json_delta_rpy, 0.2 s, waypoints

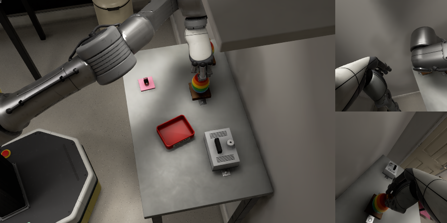R 724 -266 113, 0 0 -100, -34 -94 0, 11, tips 16 37 134, 26 63 135, 7 64 135, -11 45 61. L 675 6 312, 0 0 -100, -100 0 0, 104, tips 9 10 133, 25 -112 135, 7 -113 135, -11 -113 131. Base. Camera 338 -782 969, 23 45 -87, 88 -47 -1

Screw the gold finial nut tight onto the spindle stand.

{"right": {"position": {"x": -0.9, "y": 0.1, "z": 0.7}, "rotation": {"roll": -0.3, "pitch": 0.5, "yaw": -4.1}, "thumb": {"thumb_x": 0.0, "thumb_y": -1.2, "thumb_z": 0.1}, "index": {"index_x": 0.1, "index_y": -0.5, "index_z": -0.5}, "middle": {"middle_x": 0.0, "middle_y": -0.4, "middle_z": -0.5}, "ring": {"ring_x": 0.0, "ring_y": 0.1, "ring_z": 1.0}}, "left": {"position": {"x": -0.5, "y": -0.5, "z": 0.3}}}
